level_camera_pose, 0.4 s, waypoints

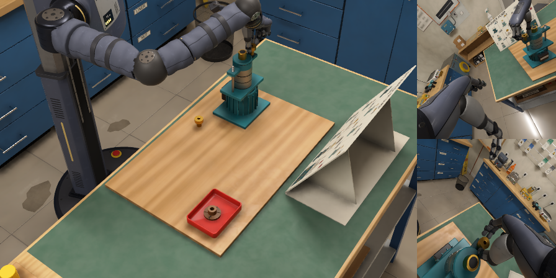R 101 1022 1451, 0 100 0, 34 0 94, 28, tips 15 25 124, 24 68 125, 7 68 125, -10 41 65, -22 40 59. L 12 930 1802, 0 100 0, -89 0 45, 96, tips 15 12 123, 21 -106 124, 4 -106 125, -13 -107 122, -28 -104 102. Base. Camera 1261, -2 70 71, 100 3 0
R525756613500600500534500594028t500500500i500500500m500500500r500500500l500500500 L503732700500600500411500545096t500500500i500500500m500500500r500500500l500500500 B500500500

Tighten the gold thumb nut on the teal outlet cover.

R525756613500600500508500600021t500505500i500497500m500495500r500500501l501499500 L503732701500600500411500545096
